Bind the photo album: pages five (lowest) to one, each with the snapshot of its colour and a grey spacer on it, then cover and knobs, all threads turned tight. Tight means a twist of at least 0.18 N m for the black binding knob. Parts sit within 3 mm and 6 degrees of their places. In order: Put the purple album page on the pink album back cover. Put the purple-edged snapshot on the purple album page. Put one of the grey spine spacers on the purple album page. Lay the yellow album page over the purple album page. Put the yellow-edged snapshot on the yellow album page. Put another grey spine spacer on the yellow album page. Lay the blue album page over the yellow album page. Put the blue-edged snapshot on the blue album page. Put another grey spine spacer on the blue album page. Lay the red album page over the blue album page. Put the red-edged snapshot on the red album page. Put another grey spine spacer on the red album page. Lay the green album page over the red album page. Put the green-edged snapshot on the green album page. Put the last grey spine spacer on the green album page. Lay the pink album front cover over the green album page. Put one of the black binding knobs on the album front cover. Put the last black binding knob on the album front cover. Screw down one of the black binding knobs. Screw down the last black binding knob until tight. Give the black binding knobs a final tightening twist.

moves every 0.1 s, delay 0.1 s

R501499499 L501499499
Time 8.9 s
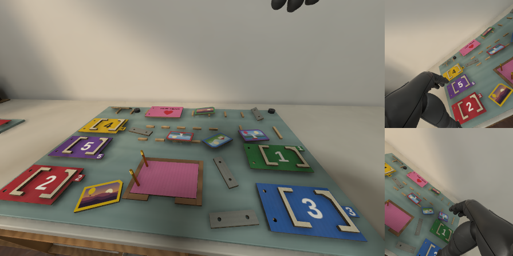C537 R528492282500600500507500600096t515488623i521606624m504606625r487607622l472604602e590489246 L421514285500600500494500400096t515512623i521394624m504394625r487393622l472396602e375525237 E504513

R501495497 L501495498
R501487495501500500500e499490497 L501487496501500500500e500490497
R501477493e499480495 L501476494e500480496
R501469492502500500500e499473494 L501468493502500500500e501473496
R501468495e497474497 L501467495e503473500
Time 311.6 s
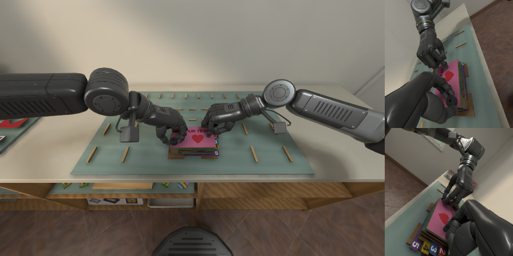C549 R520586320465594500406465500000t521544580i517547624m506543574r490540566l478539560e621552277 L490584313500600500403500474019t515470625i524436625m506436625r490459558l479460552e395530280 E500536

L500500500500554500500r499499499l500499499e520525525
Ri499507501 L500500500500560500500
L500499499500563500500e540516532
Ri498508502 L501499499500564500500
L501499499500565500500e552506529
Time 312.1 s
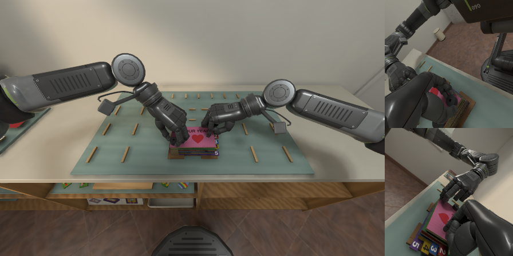C549 R520586320465594500406465500000t521544580i517547624m506543574r490540566l478539560e621552277 L490584313500600500420500561019t515470625i524436625m506436625r490458556l478459551e409539293 E500536

Ri498509502 L500499498500561501500
L500499498500551501500
Ri498508502 L500499498500537501500t499493498i500503499m500503499e533500512
L500499499500521501500t500499500i500501500m500501500
L499499499501503501500t500501500i500499500m500499500
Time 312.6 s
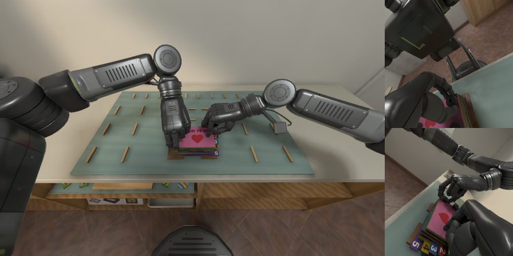C549 R519586320465594500406465500000t521544580i517550625m506543574r490540566l478539560e621552277 L490584313501600500486501599020t516470625i524436625m506436625r490458556l478459551e424541300 E500536

Ri499506501 L499500499501485501500t499501500i500498500m500498500
L498500499501468501500t499501500i500498500m500497500e476499492
L498500499500453501500t499502500i500497500m500497500
Ri499503500 L498499499500442501500t500505499i500496500m500496500r500501502l500501502e455495479
Ri499502500 L498498499500437500500i500498500r500501504l501503503
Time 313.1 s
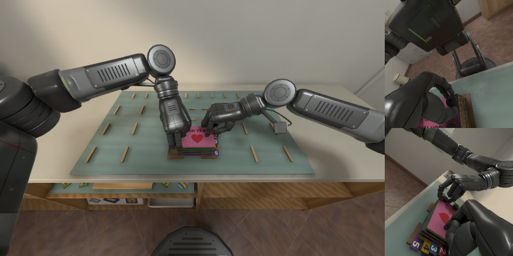C549 R519585320465594500406465500000t521544580i517552626m506543574r490540566l478539560e621552277 L490584313500600500450500586027t515474625i524432625m507432625r490458556l478459551e413539295 E500536

L498498499500436500500t500502499r500501503l500502505e453488469
L499499499500437499500r500501506
L500499499501440499500l501500503e468476469
L500499499501447499500r500500504l501500502
Ri499503500 L500499499501454499500r500500502l501500502e490466478
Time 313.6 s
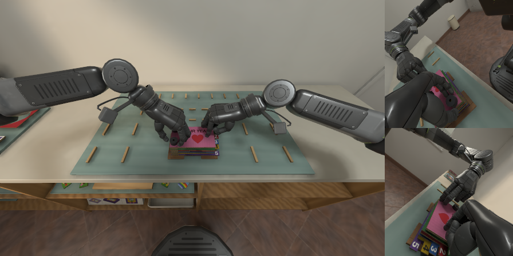C549 R519585320465594500406465500000t521544580i517551625m506543574r490540566l478539560e621552277 L490584313499600500400499502031t516477624i524431625m507430625r490460564l479461557e396531281 E500536

L500498499500457499500r500500502
L500498499500459500500l500500501
L500499499500460500500
L500500499500459500500e512484502
L500500499500455500500e515497512
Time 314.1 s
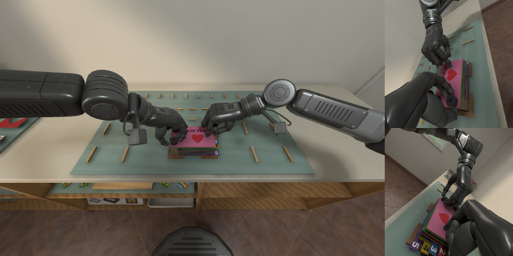C549 R519586320465594500406465500000t521544580i517551625m506543574r490540566l478539560e621552277 L490584313500600500418500443031t516477624i524431625m507430625r490460566l479461559e396518276 E500536

L500499499500451500500
L501498500500446500500
L501498500500441500500
L500499501500437500500e562475521
L499500500500435500500
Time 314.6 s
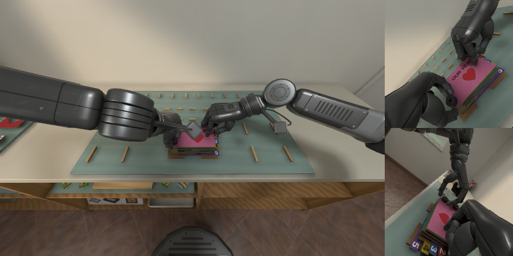C549 R519585320465594500406465500000t521544580i517551625m506543574r490540566l478539560e621552277 L490583312500600500486500401030t516477624i524431625m507432625r490460566l479461559e410513284 E500536

L500499499500440500500
L500500498500451501500e546493511
Ri500502500 L500500499500467501500
L499499499
L499499499500495500500
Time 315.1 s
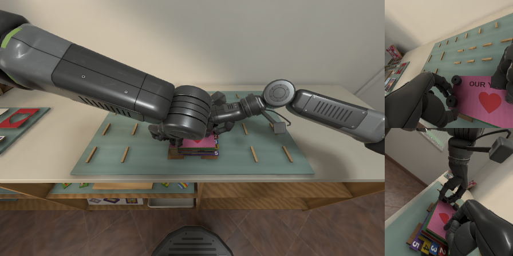C549 R519586320465594500406465500000t521544580i517551625m506543574r490540566l478539560e621552277 L490584313500600501567501426031t516477624i524431625m507430625r490460566l479461559e434507290 E500536

hold
hold
L500500499t499498500i500503500m500503500
Ri499502500 Lt499496500i500505500m500505500
Lm500505500
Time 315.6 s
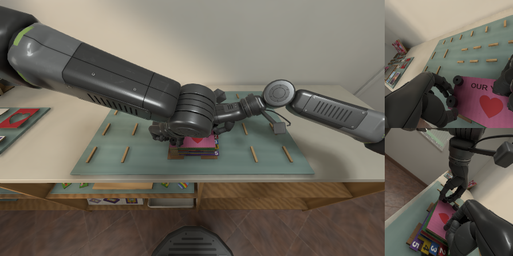C549 R519586320465594500406465500000t521544580i517551625m506543574r490540566l478539560e621552277 L490584313500600500570501429029t515476624i524432625m507432625r490460566l479461559e435507290 E500536

L499499499499503499500t500497500i499505500m500505500
L499499499499513499500t500497500i499505500m500505500
L499499500500527500500t500499501i499500500m500501500
Ri500501500 L499500500500544500500t500497499i500502499m500502499r500500499e462505491
L499500499500556500500t500492498i500504498m500503498r500500497l500499498
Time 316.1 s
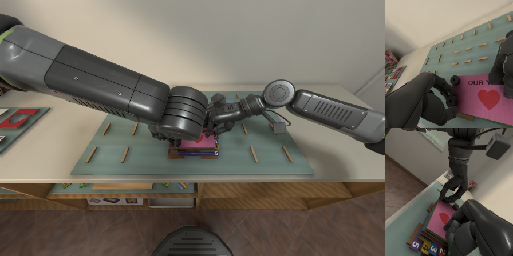C549 R519586320465594500406465500000t521544580i517551625m506543574r490540566l478539560e621552277 L490584313500600500544500410022t515473625i523436626m506436626r490460566l479461559e427508289 E500536

L499499499500562499500t501491497i500505498m500504498l501500497e437518482
L499499499500563499500t500493498i499503499r500500497l501499497
L499499499501558500500t500493498i499504499r500500497l501499498e447521478
L500499499501553500500t499492498i499505499r500500497l501499498e460519481
L500499499500549500500t499491498m500505499r500500497l500500498
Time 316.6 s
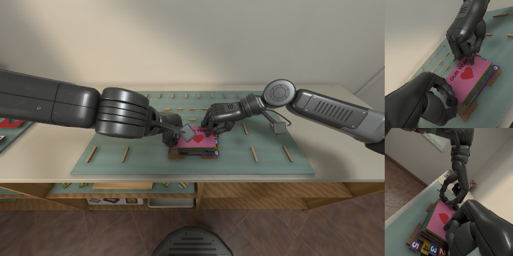C549 R519585320465594500406465500000t521544580i517550625m506543574r490540566l478539560e621552277 L490584313499600500451500413020t516471624i524436625m506437625r490460561l479460555e402516280 E500536

L500499500500545499500m500505498r500500497l500500498e477518490
Ri499502500 L499499500500542499500l500500498
Ri499503500 L499499500500540499500r500499498l500499498e492518501
L500499500500541500500
L500499500500542500500
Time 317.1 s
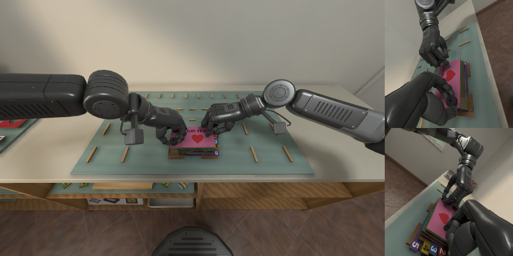C549 R519586320465594500406465500000t521544580i517550625m506543574r490540566l478539560e621552277 L490584313500600500409500459020t515471624i524436625m507437625r490460558l478459552e395524278 E500536

L500499500499545500500r500499499l500499499
L500499500499551500500e518525524
L500499499499558500500
L500499499500562500500r499499499
L500499499500564500500e545514532
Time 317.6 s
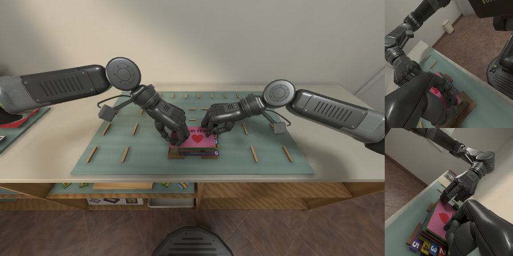C549 R519586320465594500406465500000t521544580i517550625m506543574r490540566l478539560e621552277 L490584313500600500412500548020t515471624i524436625m507437625r490458557l478458551e403538289 E500536

Ri499503500 L500499499500565500500
L500499499500563501500e553502526
L500499499500553501500
L500499499500540501500t499494499i499504499m500503499
L500499499500523500500t500498500i500501500m500501500
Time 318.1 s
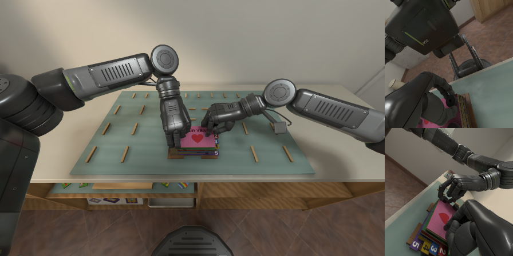C549 R519585320465594500406465500000t521544580i517551625m506543574r490540566l478539560e621552277 L490584313500600500480500598020t515471624i524436625m507437625r490458556l478458551e421539299 E500536

L499499499500506500500t500501500i500499500m500499500
L499499499500488500500i500499500m500498500e492498497
L499499499500471500500t500502500i500498500m500498500
L499499499500454500500t500502500i500497500m500497500e464497486
L499499499500443500500t500503500i500497500m500497500
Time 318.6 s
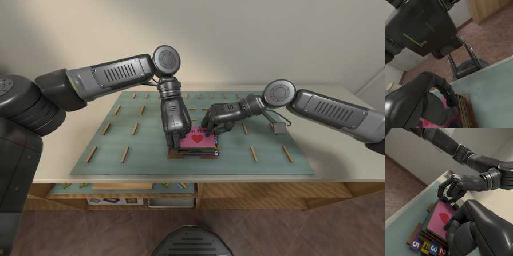C549 R519586320465594500406465500000t521544580i517551625m506543574r490540566l478539560e621552277 L490584313500600500462500592026t515474624i524433626m507434625r490458556l478458551e419540298 E500536

L499499500500437500500e449493473
L499499500500437500500t500501500i500498500m500498500r500501502l500501501
L499499500501436499500r500502506l501502505e457483467
L499499499501439499500l500501503
L500498498501446499500l501502503e476472472
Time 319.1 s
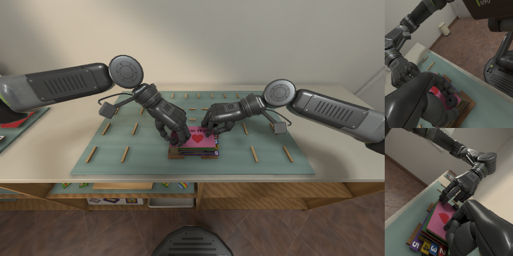C549 R519586320465594500406465500000t521544580i517550625m506543574r490540566l478539560e621552277 L490584313499600500401499515030t515476624i524431626m507431625r490460561l478460555e398534284 E500536

L500498499500452499500r500500502l501502503e488467477
L500498499500457499500r500500502
L500499499500458499500r500500502e505462485
L500499499500459500500r500500502l500500502
L500499499500459500500r500500502e513478499
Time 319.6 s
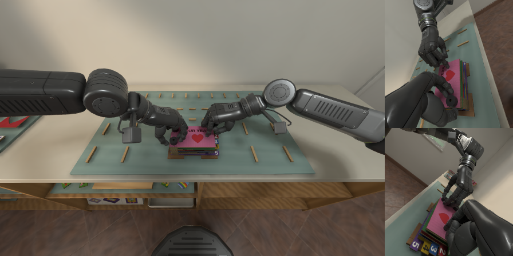C549 R519586320465594500406465500000t521544580i517550625m506543574r490540566l478539560e621552277 L490584313500600500413500450030t515476624i524430626m507431625r490460564l479462558e396521277 E500536

L500499499500456500500e513497510
Ri499503500 L501499499500452499500l500499501
Ri499503500 L501499500500447500500
L501498500500443500500
L500499501500438500500m499498500e560477521
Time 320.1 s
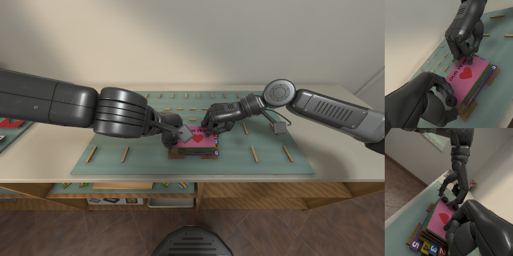C549 R519586320465594500406465500000t521544580i517551625m506543574r490540566l478539560e621552277 L490584313500600499482499402029t515476624i524430626m507433625r490460566l478461560e410511282 E500536

Ri499503500 L499499501500435500500
L500499499500440501500e561483514
L500499498500449501500
L500499498500463501500
L499500499500480500500
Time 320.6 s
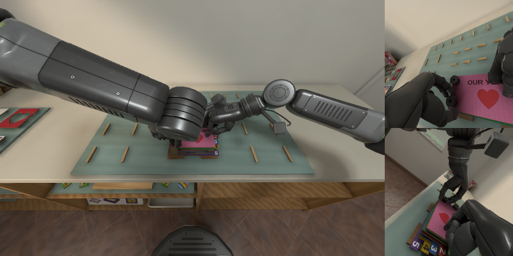C549 R519586320465594500406465500000t521544580i517551625m506543574r490540566l478539560e620552277 L490584313500600500565500424031t515476624i524430626m506430625r490460566l478461560e434505289 E500536

hold
hold
hold
Lt500499500i500502500m500501500
Lt500495500i500506500m500505500
hold
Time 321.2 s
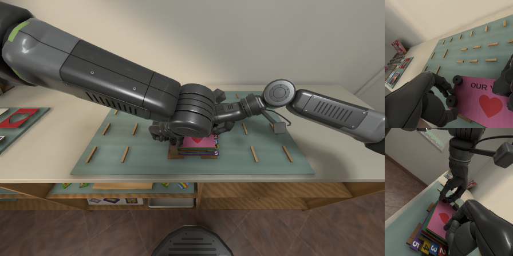C549 R519586320465594500406465500000t521544580i517551625m506543574r490540566l478539560e621552277 L490584313500600500570500428027t515475624i524433626m506431625r490460566l478461560e435505289 E500536

L499499500499502500500t500496500i500506500m500505500
L499499500499513500500t500501500i500501500m500505500
L499499499500527500500m500505500
Ri500502500 L499499499500544499500t500497499i499503499m500500499e461505491
L500499499500556499500t500492499i499506499m500501499r500500499l501500498
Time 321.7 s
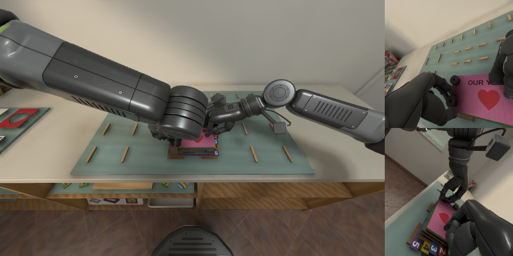C549 R519586320465594500406465500000t521544580i517551625m506543574r490540566l478539560e621552277 L490584313500600499545499411022t515473624i524436626m506437625r490460566l478461560e428506288 E500536

L500499499500563499500t500491498m500502498r500500497e438518483
L499499499501562500500m500504498l501500497
L499499499501558500500t501491498i499506498r500500497e447521479
L499500499501553500500t501490498i499507498m500504499r500500497l501500497e459519481
L500499500500549500500r500500497
